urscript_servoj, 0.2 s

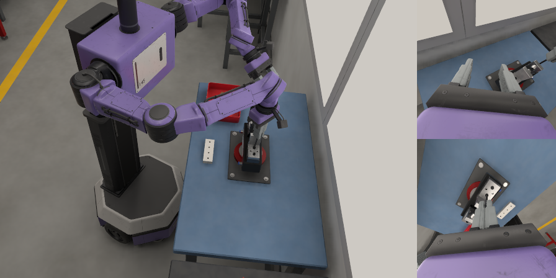R joints 96 11 96 64 -46 -122 -63, 576 -19 1062, 1 0 -100, -35 -94 0, 4. L joints 107 74 76 135 30 65 46, 532 204 1085, 80 -18 -58, -21 -98 0, 60. Torso joints 772. Base. Camera 761 -841 1980, -26 59 -76, 87 48 7
servoj([1.6701, 0.1848, 1.6721, 1.1243, -0.8047, -2.1240, -1.1014]) # right
rq_move(243) # right
servoj([1.8665, 1.2912, 1.3248, 2.3549, 0.5209, 1.1378, 0.8102]) # left
rq_move(93) # left
set_torso([0.772])
set_base([0.000, 0.000, 0.0000])

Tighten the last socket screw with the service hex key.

servoj([1.7429, 0.1945, 1.5480, 1.1382, -0.7526, -2.0227, -0.5472]) # right
rq_move(254) # right
servoj([1.8633, 1.2911, 1.3228, 2.3539, 0.5170, 1.1343, 0.8131]) # left
set_torso([0.774])
set_base([0.000, 0.000, 0.0001])
